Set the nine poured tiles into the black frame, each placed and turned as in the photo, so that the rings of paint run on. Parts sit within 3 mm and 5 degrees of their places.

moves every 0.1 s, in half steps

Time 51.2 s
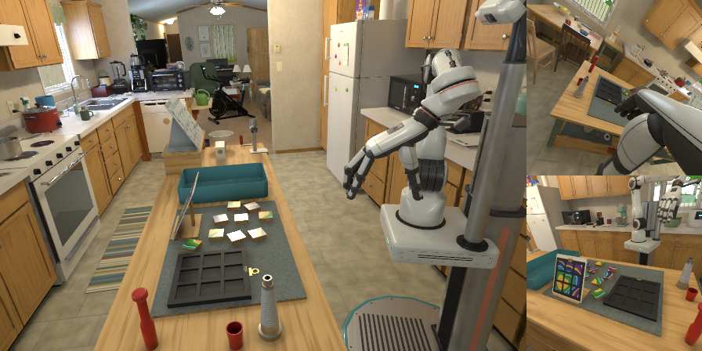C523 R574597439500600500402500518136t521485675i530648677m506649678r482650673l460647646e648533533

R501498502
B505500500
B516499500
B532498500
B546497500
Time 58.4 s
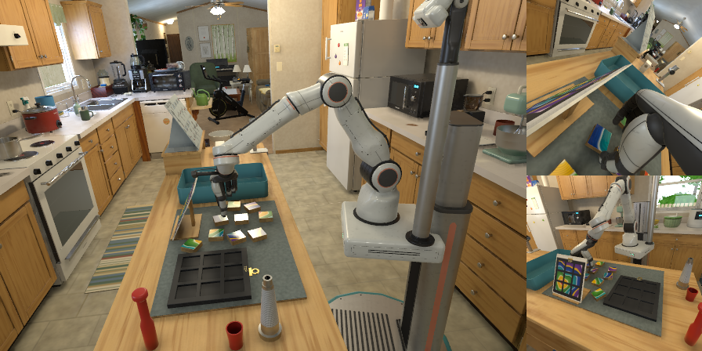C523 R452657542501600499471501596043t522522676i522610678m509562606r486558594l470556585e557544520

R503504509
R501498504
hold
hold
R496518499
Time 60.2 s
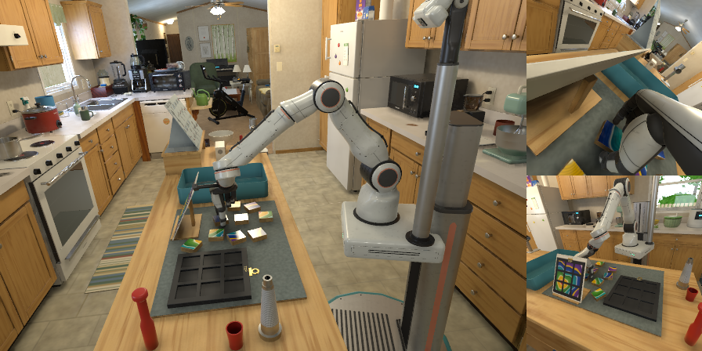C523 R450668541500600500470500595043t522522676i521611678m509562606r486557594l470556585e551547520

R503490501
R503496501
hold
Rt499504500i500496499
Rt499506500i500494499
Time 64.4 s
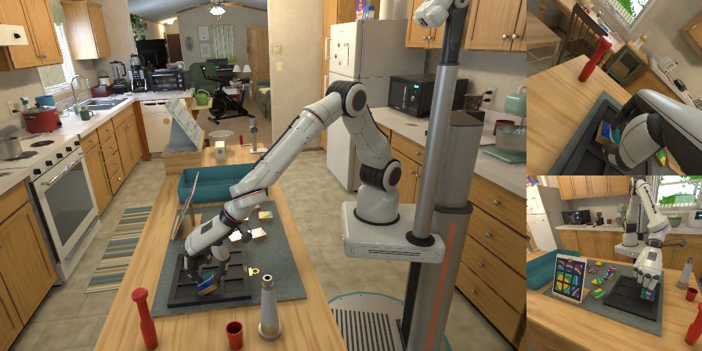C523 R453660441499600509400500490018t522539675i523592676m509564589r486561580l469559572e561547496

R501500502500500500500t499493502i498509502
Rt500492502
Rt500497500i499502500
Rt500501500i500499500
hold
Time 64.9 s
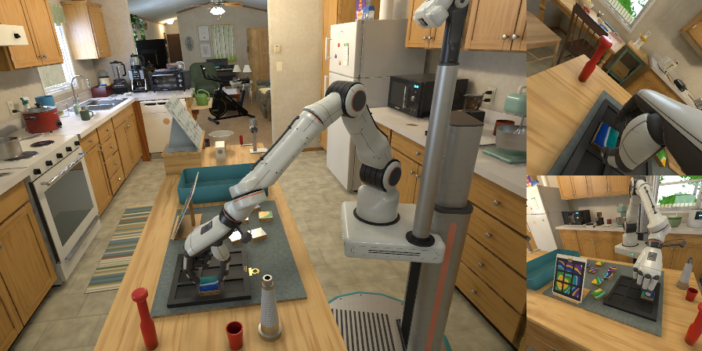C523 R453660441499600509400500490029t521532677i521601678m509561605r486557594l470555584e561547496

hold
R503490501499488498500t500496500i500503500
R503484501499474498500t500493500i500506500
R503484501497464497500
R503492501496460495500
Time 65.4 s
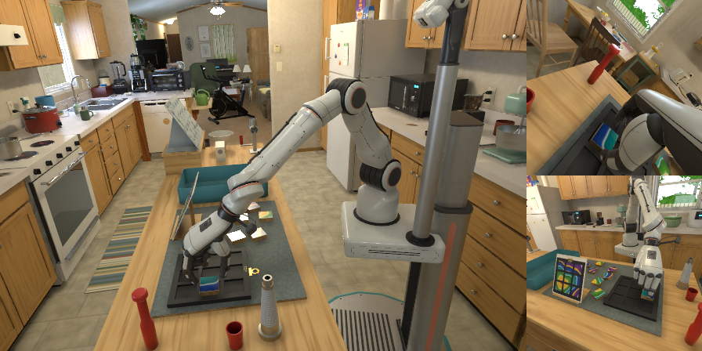C523 R453658441499600508404502471037t521526677i521607678m509562606r486557594l470555584e562546498

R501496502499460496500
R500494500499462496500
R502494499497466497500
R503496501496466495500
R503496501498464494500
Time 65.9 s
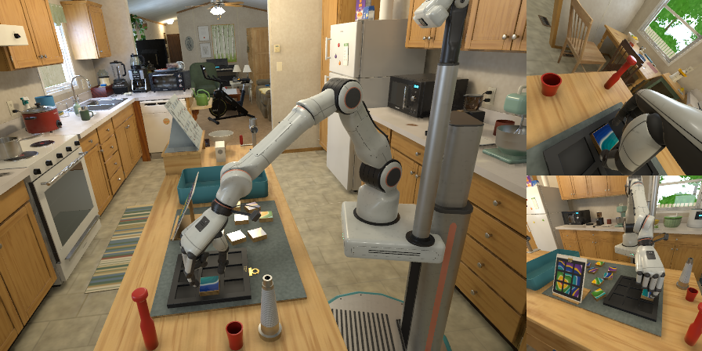C523 R453658441500600508420505440038t521526677i521607678m509562606r486557594l470555584e559546502

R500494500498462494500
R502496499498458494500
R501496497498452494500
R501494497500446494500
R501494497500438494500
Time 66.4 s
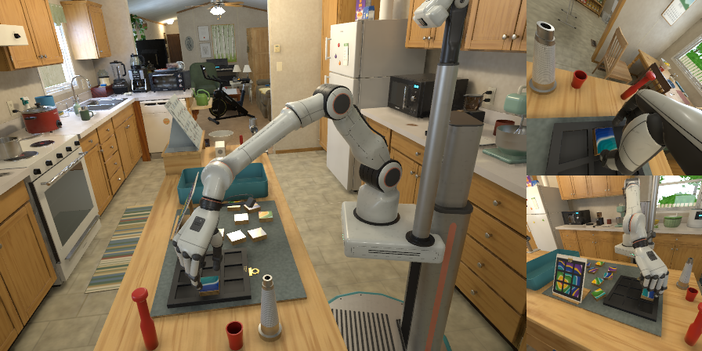C523 R453657440500599510455509411038t521526677i521607678m509562606r486557594l470555584e552550503

R501496497502432493500
R503496497502432493500
R504496499502440493500
R504496501502458493500
R504498501502474495500
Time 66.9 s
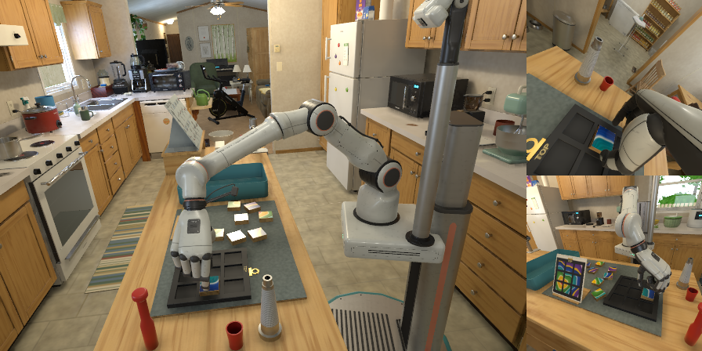C523 R453656439498599512505512401038t521526677i521607678m509562606r486557594l470555584e541561501

R503498501501486497500
hold
R503498501
hold
hold
R504514501
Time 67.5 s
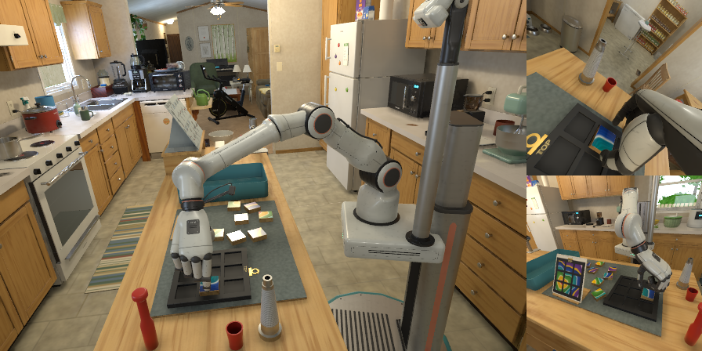C523 R453657439499599513509513401038t521526677i521607678m509562606r486557594l470555584e539563500

R507530502
R505528502
R503510503500500500500
R501502508
R501500515
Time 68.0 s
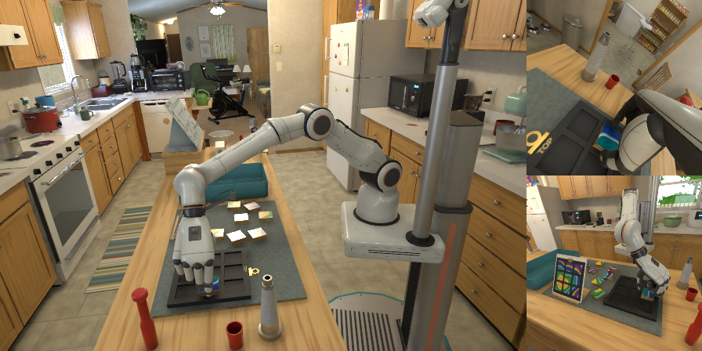C523 R453662440499599513509513401038t521526677i521607678m509562606r486557594l470555584e538564500

R501498515
R501496510
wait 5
R501498502
hold
R501498504
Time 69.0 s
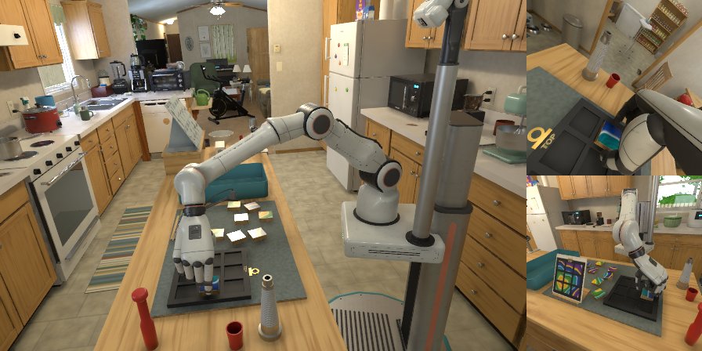C523 R453662442499599513509513401038t521526677i521607678m509562606r486557594l470555584e538564501

hold
hold
hold
R502492499t500499500i500501500
R503486501t500497500i500504499
R505480521
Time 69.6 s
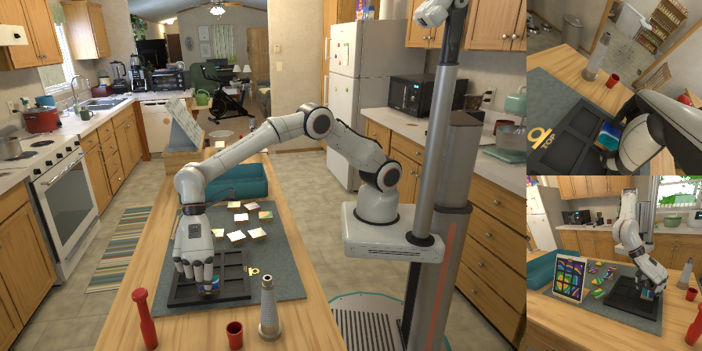C523 R453661442499599513509513401039t521525677i521609678m509562606r486557594l470555584e538563501

R509478550498498501500i500502500
R510482581497498499500
R511490604497498499500
R512494619496498499500
R513494627
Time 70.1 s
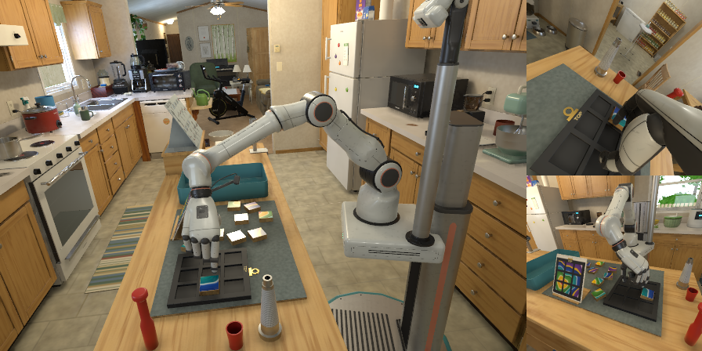C523 R455657464498599510511510401042t521523677i521611678m509562606r486557594l470555584e543555512

R512496625497500497500
R510498624
R507498629499500496500
R507498629497500497500
R506500627
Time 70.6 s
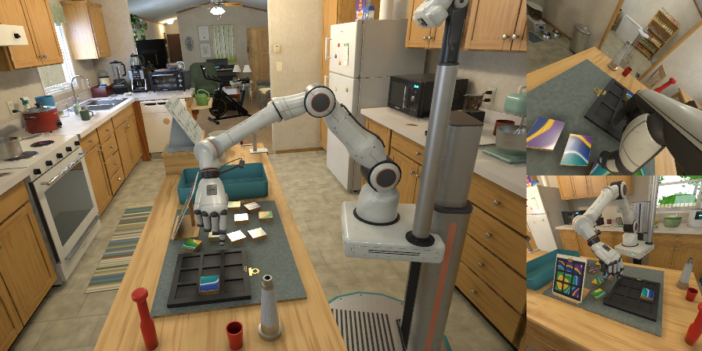C523 R458657498499600506511506401042t521523677i521611678m509562606r486557594l470555584e545552526

R505502628499502498500
R504502626499504498500
R505502628499504498500
R504504626497504499500
R502504626497504499500
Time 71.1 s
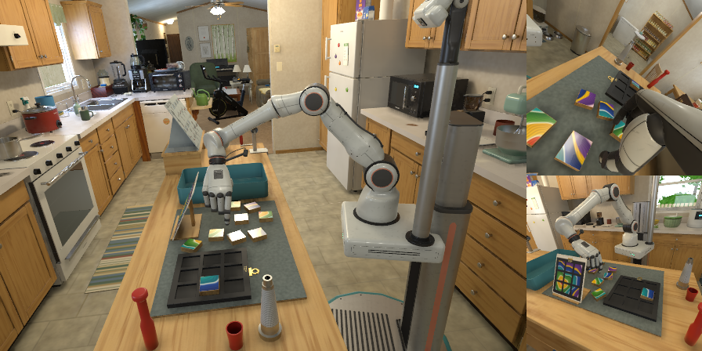C523 R459658532499600503508503400042t521523677i521611678m509562606r486557594l470555584e544554540

R501504629499506498500
R502504626499506498500
R502504616499506498500
R500504602499506498500
R499504577500504500500
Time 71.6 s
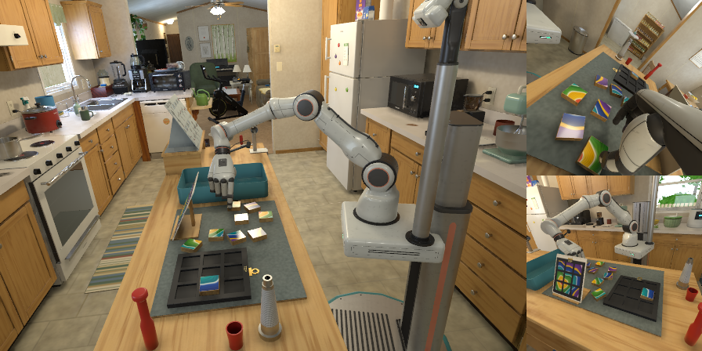C523 R459659564500600500503500400042t521523677i521611678m509562606r486557594l470555584e541563555

R500502549502504499500
R502500525502502499500
R501498508
hold
R502498499
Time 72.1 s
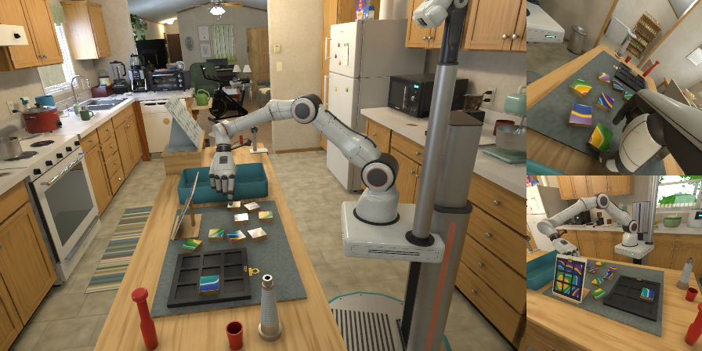C523 R459659571500600499501499400042t521523677i521611678m509562606r486557594l470555584e541565558

hold
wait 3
R501500497
hold
hold
hold
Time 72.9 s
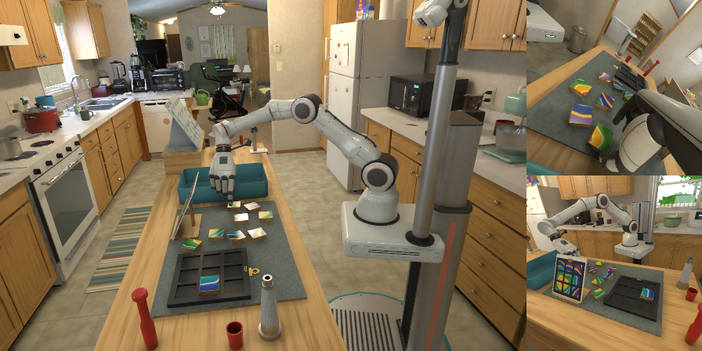C523 R459659571500600500501500400042t521523677i521611678m509562606r486557594l470555584e541565558

R504494475t500503500i500498500
R505488447t500507499i500494499m500500498r500500499l501500499
R505486418498498501500t500503500i500499500m500501500r500499500l501500500
R505488399t500499500i500499500m500500501
R504492384496500499500m500500501r500500501l500500501
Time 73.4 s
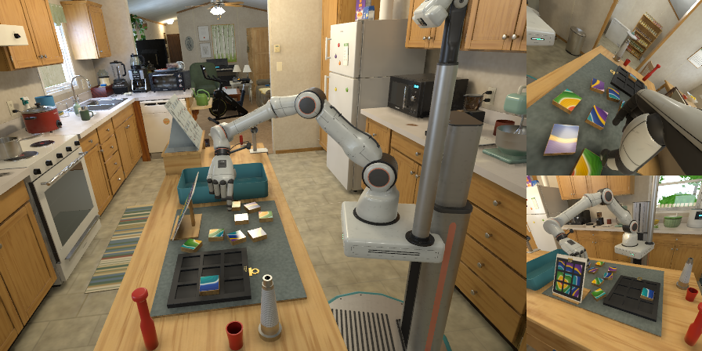C523 R460657551500600499502499400038t521526677i521608678m509562606r486557594l470555584e543559551

R504490378496500499500t500499500
R502492374496498499500
R501492377496498501500
R499492377494500502500
R497492376494500502500
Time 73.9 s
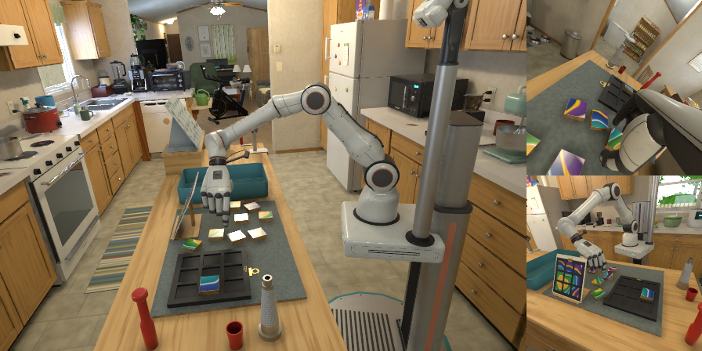C523 R459656518501600496502496400038t521525677i521608678m509562605r486557594l470555585e546553537

R497494376494500500500
R497496376494498500500
R495496377494498502500
R493496377494498502500
R491498378494498502500
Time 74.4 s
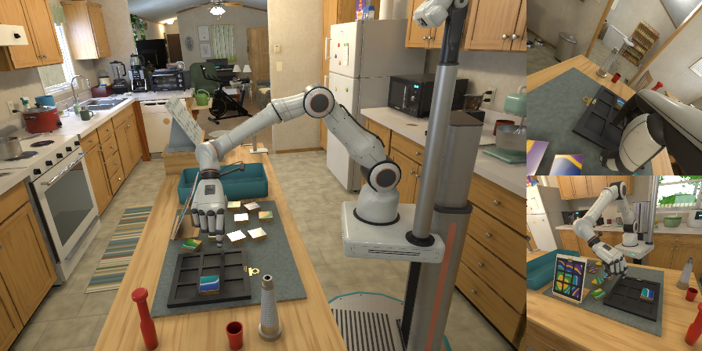C523 R457655484501600493504493400038t521525677i521608678m509562605r486557594l470555585e544553525

R490500376492498503500
R490500376492498503500
R491500383494496502500
R491500389494496502500
R491502403494496502500
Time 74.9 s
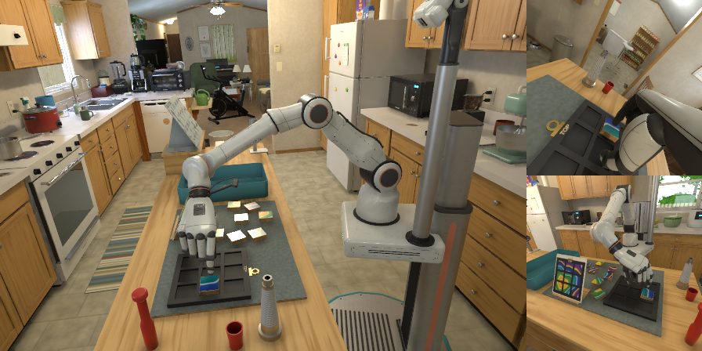C523 R454656451502599490508489401038t521525677i521608678m509562605r486557594l470555585e540558512

R493500426494496502500
R496500453
R496498478
R499498492496500501500
hold
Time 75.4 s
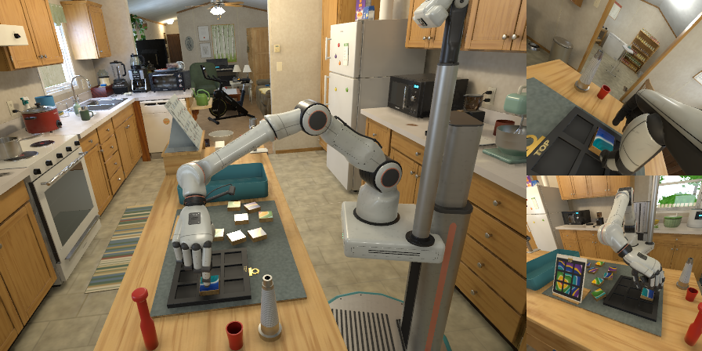C523 R453656442502599488509487401038t521525677i521608678m509562605r486557594l470555585e537562507

hold
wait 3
R501498504
hold
hold
R503496503
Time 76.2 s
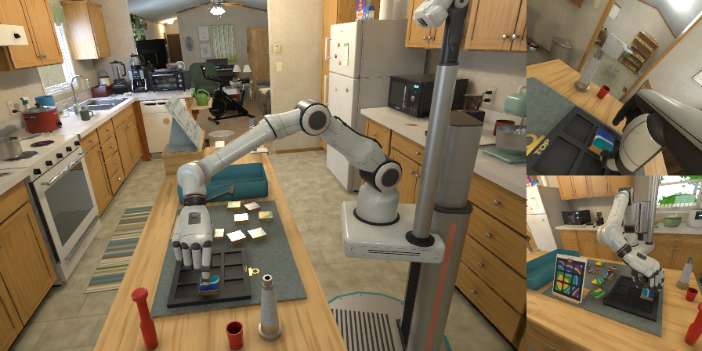C523 R453656442501599487509487401038t521525677i521608678m509562605r486557594l470555585e537562508

hold
R503500501
R504516501
R505530502
R505526502
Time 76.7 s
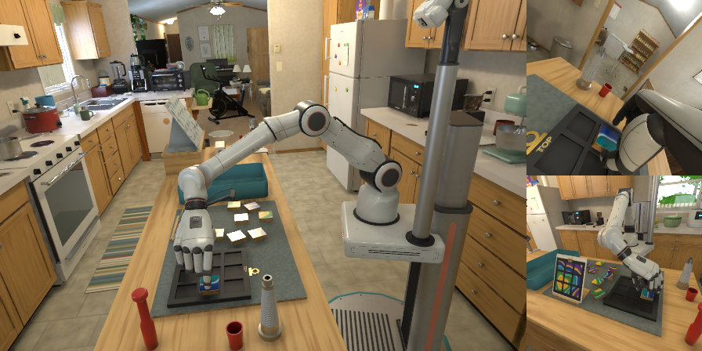C523 R453661442502599487509487401038t521525677i521608678m509562605r486557594l470555585e537563508

R504514499
R502502495
R503498490
R503496490
R502498495
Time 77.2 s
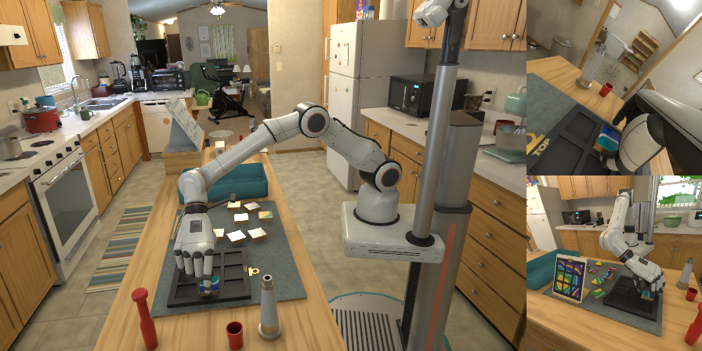C523 R453662440501599487509487401038t521525677i521608678m509562605r486557594l470555585e536564507

R502498499
hold
hold
R503492503t500497500i500503500
R503484508
R504478528
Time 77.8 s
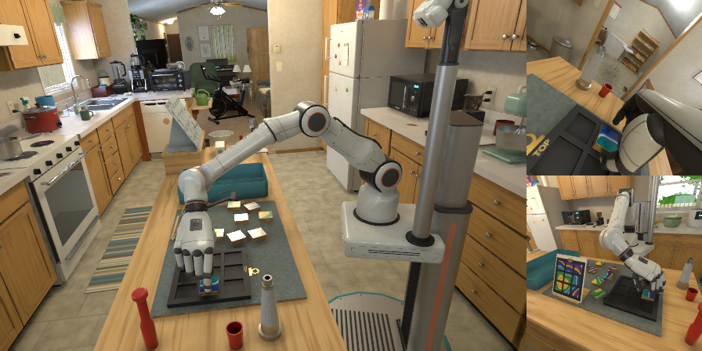C523 R453660441501599487509487401042t521523677i521610678m509562605r486557594l470555585e537563507

R508478552503500501500
R510484581
R513490604502502499500
R512494619504502499500
R512496625
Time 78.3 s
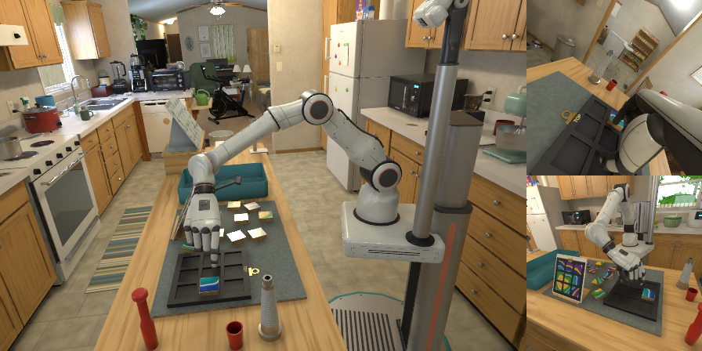C523 R456657466500599489508489401042t521523677i521611678m509562605r486557594l470555585e541556516

R512496625506500498500
R511498628
R512498629506500498500
R511500628506500500500
R508500626506502500500
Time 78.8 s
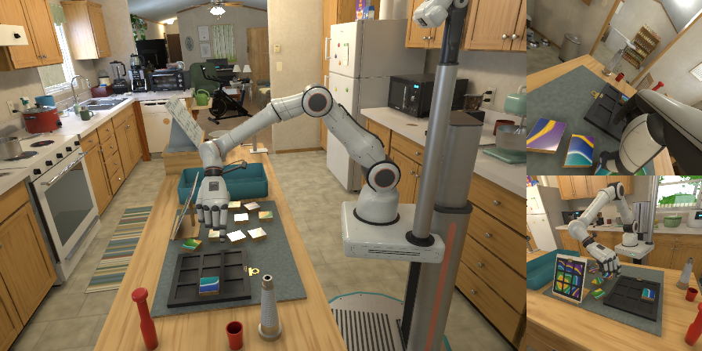C523 R459657501499600492507492401042t521523677i521611678m509562605r486557594l470555585e544553529

R506502627506502498500
R505502630506502498500
R505504630506502498500
R505504628506502498500
R502502626506502498500
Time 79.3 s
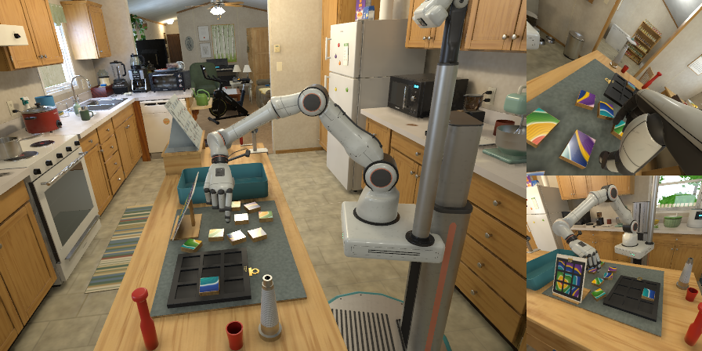C523 R460658535500600495505495400042t521523677i521611678m509562605r486557594l470555585e544555542

R500504627506502500500
R499504625506504500500
R500504614506504498500
R499504604506504498500
R497504577
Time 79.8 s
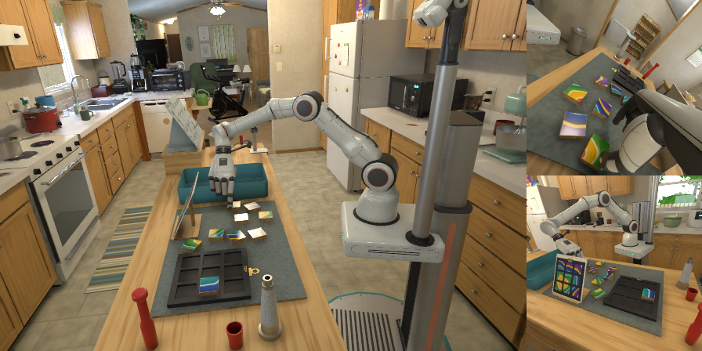C523 R459659566500600498501498400042t521523677i521611678m509562605r486557594l470555585e542562555

R499502551504502501500
R500500525
R501498510
hold
hold
hold
